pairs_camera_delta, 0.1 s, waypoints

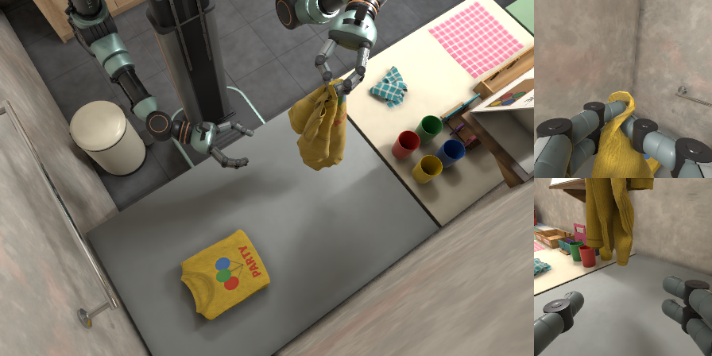R -60 -85 1094, 97 22 12, -17 92 -35, 70, tips 0 -44 146, 12 43 146, -12 43 146. L 125 -172 746, -35 93 -11, -93 -34 11, 0, tips 0 4 143, 12 -5 145, -12 -9 146. Base. Camera 1197, 1 -33 -94

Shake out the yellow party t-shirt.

R: position x=-2 y=+1 z=+0 rotation rx=+1.6 ry=+1.1 rz=+0.7 grip=+1 thumb thumb_x=+0 thumb_y=+0 thumb_z=+0 index index_x=+0 index_y=-1 index_z=+0 middle middle_x=+0 middle_y=-1 middle_z=+0 | L: position x=+0 y=+0 z=+0 rotation rx=+0.4 ry=+0.1 rz=+0.0 thumb thumb_x=+0 thumb_y=-20 thumb_z=-12 index index_x=+0 index_y=+18 index_z=-10 middle middle_x=+0 middle_y=+20 middle_z=-10 | base forward=-1 left=+0 turn_left=+0.0
